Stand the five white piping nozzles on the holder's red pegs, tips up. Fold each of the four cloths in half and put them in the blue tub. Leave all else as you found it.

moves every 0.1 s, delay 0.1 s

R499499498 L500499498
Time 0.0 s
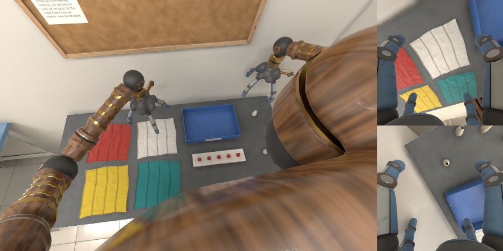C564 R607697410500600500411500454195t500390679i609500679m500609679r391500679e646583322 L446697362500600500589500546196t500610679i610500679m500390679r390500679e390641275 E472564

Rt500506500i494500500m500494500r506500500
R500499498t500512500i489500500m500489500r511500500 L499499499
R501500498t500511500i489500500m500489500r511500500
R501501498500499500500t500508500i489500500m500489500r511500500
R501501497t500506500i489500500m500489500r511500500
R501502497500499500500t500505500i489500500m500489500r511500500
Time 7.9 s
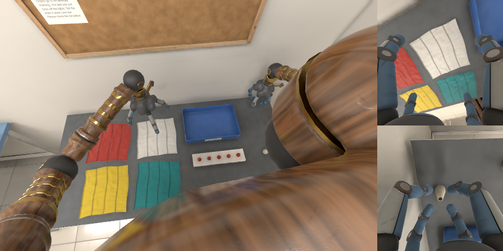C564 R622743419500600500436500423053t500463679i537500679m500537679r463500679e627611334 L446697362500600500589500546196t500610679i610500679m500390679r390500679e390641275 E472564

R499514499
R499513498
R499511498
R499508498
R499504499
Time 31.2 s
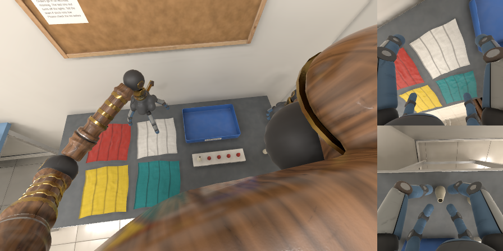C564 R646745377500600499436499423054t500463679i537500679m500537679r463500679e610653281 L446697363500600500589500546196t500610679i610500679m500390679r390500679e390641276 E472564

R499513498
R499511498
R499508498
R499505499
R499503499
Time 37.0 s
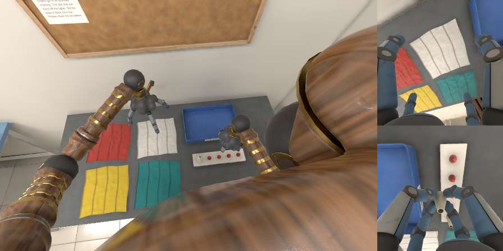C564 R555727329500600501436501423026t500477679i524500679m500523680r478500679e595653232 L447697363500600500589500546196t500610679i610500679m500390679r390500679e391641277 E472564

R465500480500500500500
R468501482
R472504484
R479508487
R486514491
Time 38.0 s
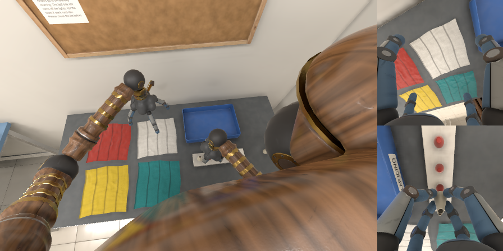C564 R533736317501600500436501423026t500477679i524499679m500523680r478500679e593654232 L447697363500600500589500546196t500610679i610500679m500390679r390500679e391641277 E472564

R500501499
hold
hold
R500500499
R500501499
R501502499m501490495r508498496
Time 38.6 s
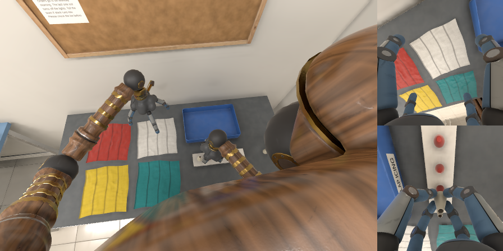C564 R533738317501600500436501423026t500477679i524500679m500523680r478500679e593654232 L447697363500600500589500546196t500610679i610500679m500390679r390500679e391641277 E472564

R501504499
R501505499
R501505499
R501505499
R500505499
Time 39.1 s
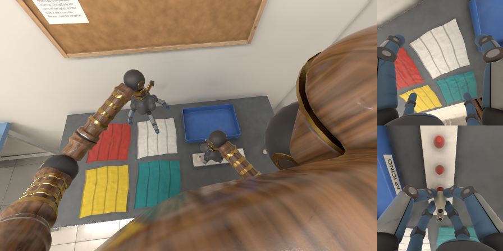C564 R534740317501600500436501423026t500477679i524499679m500522679r478499679e593654232 L447697363500600500589500546196t500610679i610500679m500390679r390500679e391641277 E472564

R500505499
R500505499
R500505499
R500505499
R500505499
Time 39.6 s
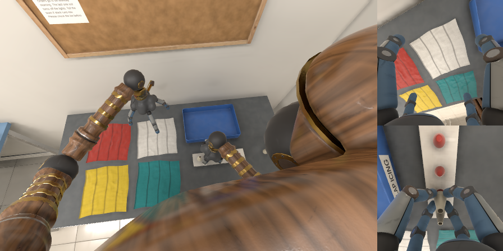C564 R534743317501600500436501423026t500477679i524499679m500522679r478499679e593655233 L447697363500600500589500546196t500610679i610500679m500390679r390500679e391641277 E472564

R500504499
R500505499
R500505499500499501500
R499505499
R500504499500500500500e495502499
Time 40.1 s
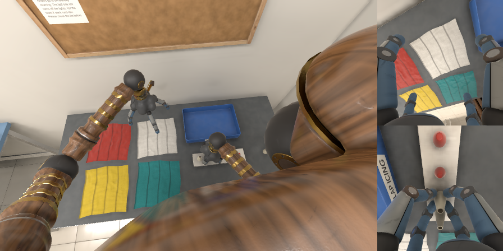C564 R534746317500600500437500423026t500477679i523499679m500522679r478499679e593655233 L447697363500600500589500546196t500610679i610500679m500390679r390500679e391641277 E472564

R500504499
R500503499
R500502499
hold
hold
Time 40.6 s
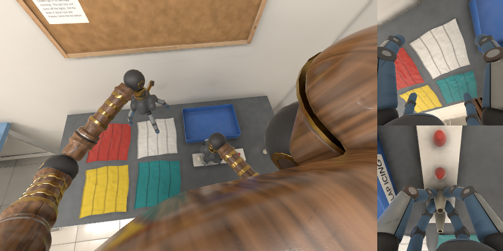C564 R534748317500600500436500423026t500477679i523499679m500522679r478499679e592655233 L447697363500600500589500546196t500610679i610500679m500390679r390500679e391641277 E472564

hold
Rt501507496i490500495r507500496
hold
R501500499
hold
hold
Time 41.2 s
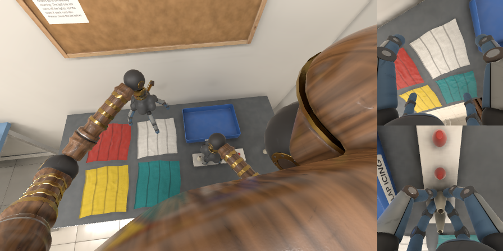C564 R534748317500600500436500423026t500477678i523499679m500523679r478500679e592655233 L447697363500600500589500546196t500610679i610500679m500390679r390500679e391641277 E472564

Rt500505498i492501496m500492496r506499497
Rt500502499i497500499m500497499r502500499
Rt500499500i501500500m500501500r499500500
R500500499t500499500r499500500
Rt500498500i502500500m501502500r498500500
Rt500498500i503500500m501502500r498500500
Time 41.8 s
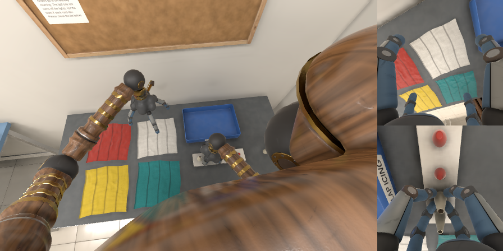C564 R534748317500600500436500423029t500476679i524499679m500524680r476500679e592655233 L447697363500600500589500546196t500610679i610500679m500390679r390500679e391641277 E472564

Rt500495500i505500500m500506500r494500500
Rt500490500i510500500m500511499r489500500
Rt500490500i510500500m500511499r489500500
Rm500507499
Rm500503500
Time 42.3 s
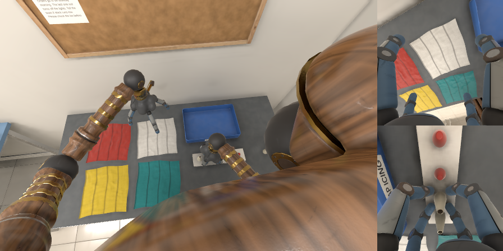C564 R534748317500600500436500423048t500466679i533499679m500534679r467500679e592655233 L447697363500600500589500546196t500610679i610500679m500390679r390500679e391641277 E472564

hold
hold
hold
R500496499
R500491499
R500485499
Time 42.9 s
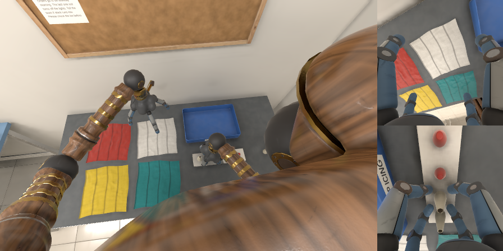C564 R534747317500600500436500423054t500463679i537499679m500537679r463500679e592655233 L447697363500600500589500546196t500610679i610500679m500390679r390500679e391641277 E472564

R500480499
R501473499
R504469500
R516472504
R529478508
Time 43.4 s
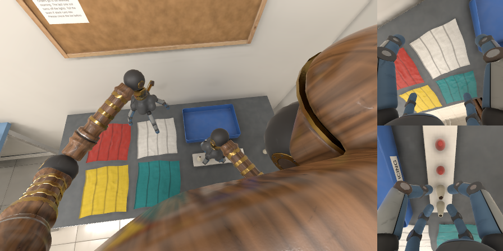C564 R535734318500600500436500423054t500463679i537500679m500537679r463500679e594654231 L447697363500600500589500546196t500610679i610500679m500390679r390500679e391641277 E472564

R538488511
R543496512e505496496
R544500513e504497497
R543500514e505497499
R543500513e505497501
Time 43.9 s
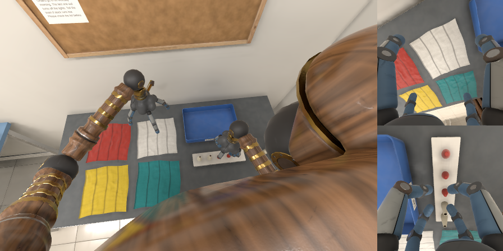C564 R557730324500600500437499423054t500463679i537499679m500537679r463500679e597651229 L447697363500600500589500546196t500610679i610500679m500390679r390500679e390641277 E472564

R544499513
R544499513
R543500513
R543500513
R543499513
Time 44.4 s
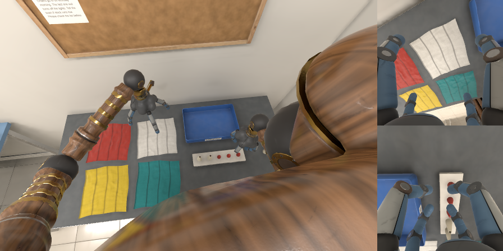C564 R581730332499600500437499423054t500463679i537499679m500537679r463500679e601649230 L447697363500600500589500546196t500610679i610500679m500390679r390500679e390641277 E472564

R543499512e504501509
R543499512
R543499513
R543499513
R542499513
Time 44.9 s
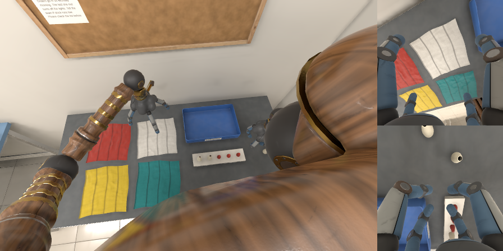C564 R605730340499600500437499423054t500463679i537499679m500537679r463500679e605649235 L447697363500600500589500546196t500610679i610500679m500390679r390500679e390641277 E472564

R543499513e509500516
R543499513e509500517
R542499512
R540499511
R536501510
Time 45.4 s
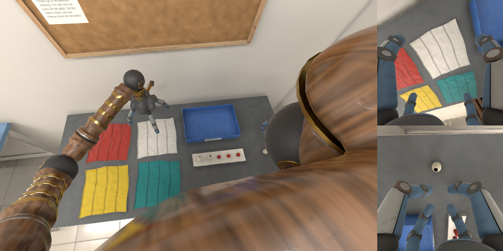C564 R628730347499600499436499423054t500463679i537499679m500537679r463500679e611648244 L446697363500600500589500546196t500610679i610500679m500390679r390500679e390641276 E472564

R529507508
R521513506
R512516503e499504510
R505516500
R501512499
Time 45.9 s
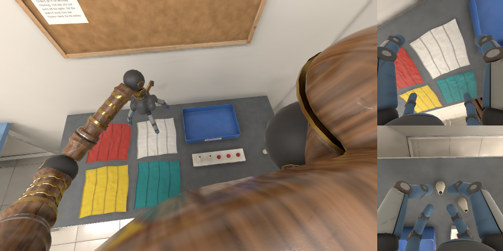C564 R640736351499600500436499423054t500463679i537499679m500537679r463500679e615647251 L446697363500600500589500546196t500610679i610500679m500390679r390500679e390641276 E472564

R500507498
R500503499
hold
hold
hold
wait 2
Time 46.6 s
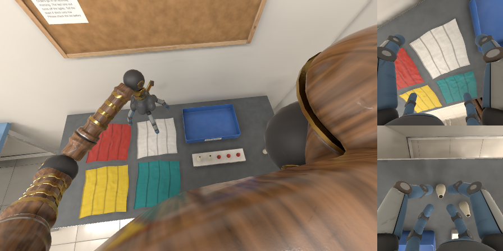C564 R641740351500600500436500423054t500463679i537499679m500537679r463500679e615648252 L446697363500600500589500546196t500610679i610500679m500390679r390500679e390641276 E472564

R499498498
hold
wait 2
R500501499
R499504499
R499508499500501500500
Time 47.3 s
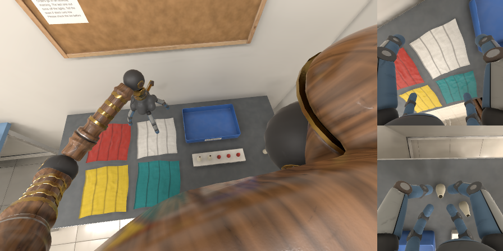C564 R641740351500600500436500423054t500463679i537499679m500537679r463500679e615648252 L446697363500600500589500546196t500610679i610500679m500390679r390500679e390641276 E472564

R499512498
R499515498
R499515499
R499515498
R499513498
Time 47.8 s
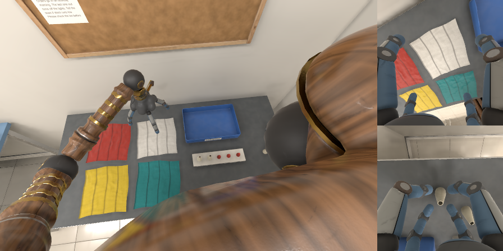C564 R640748351500600500436500423054t500463679i537499679m500537679r463500679e614649254 L446697363500600500589500546196t500610679i610500679m500390679r390500679e390641276 E472564

R499511498
R500508499e495504505
R500505499
R500503499
hold
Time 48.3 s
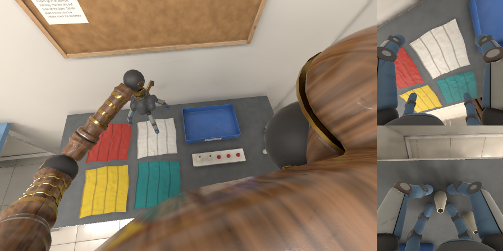C564 R640753351500600500436500423054t500463679i537499679m500537679r463500679e612651255 L446697363500600500589500546196t500610679i610500679m500390679r390500679e390641276 E472564

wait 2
Rt500505500i495501500m500495500r505500500
hold
Rt500505500i495500500m500495500r505500500
Rt500505500i494500500m500495500r505500500
Rt500504500i494500500m500495500r505500500
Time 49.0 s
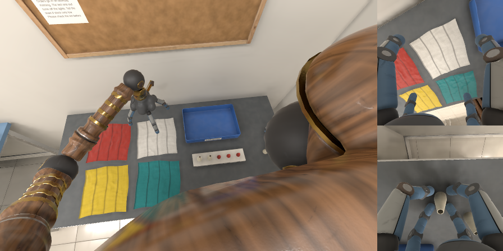C564 R640753351500600500436500423044t500468679i532500679m500532679r468500679e612651256 L446697363500600500589500546196t500610679i610500679m500390679r390500679e390641276 E472564

Rt500505500i494500500m500495500r505500500
Rt500505500i494500500m500495500r506500500
Rt500505500i494500500m500495500r506500500
Rt500505500i494500500m500494500r506500500
Rt500505500i498500499m500494499r501500499
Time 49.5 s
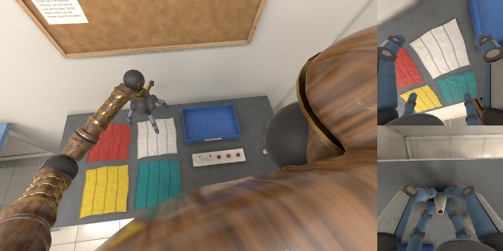C564 R640753351500600500436500423030t500476679i524500680m500525679r475500679e612651256 L446697363500600500589500546196t500610679i610500679m500390679r390500679e390641276 E472564

Rt500501500i497500499m500498499r503500499
Rt500503498i492500496m500494496r508500496
Rt500506496i488500494m500490494r512500494
Rm500490495r511500495
hold
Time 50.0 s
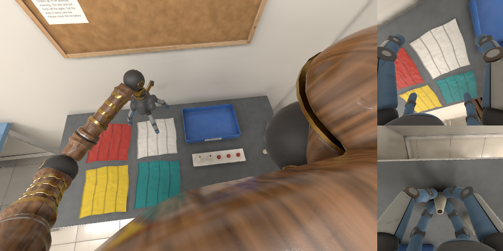C564 R640753351500600500436500423026t500478679i523500679m500523679r476500679e612651256 L446697363500600500589500546196t500610679i610500679m500390679r390500679e390641276 E472564

hold
R499496498
R499491498
R500485499
R500480499
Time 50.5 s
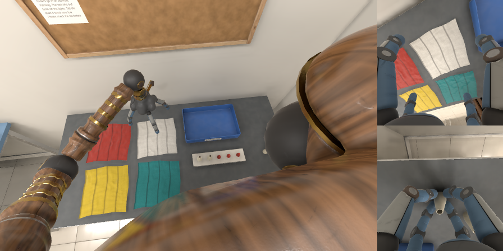C564 R640752351500600500436500423025t500478678i523500679m500523679r476500679e612650255 L446697363500600500589500546196t500610679i610500679m500390679r390500679e390641276 E472564

R500474499
R499469499
R495464497e504495492
R489462495e502497490
R478469491e497499487
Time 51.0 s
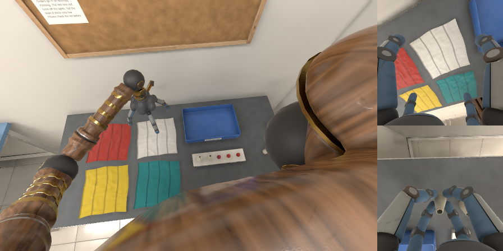C564 R639737350500600500436500423025t500478678i523500679m500523679r476500679e614647250 L446697363500600500589500546196t500610679i610500679m500390679r390500679e390641276 E472564

R468479488e492501485
R462489486e488504485
R459496485e487505485
R458499484e487504486
R459500484e487503486
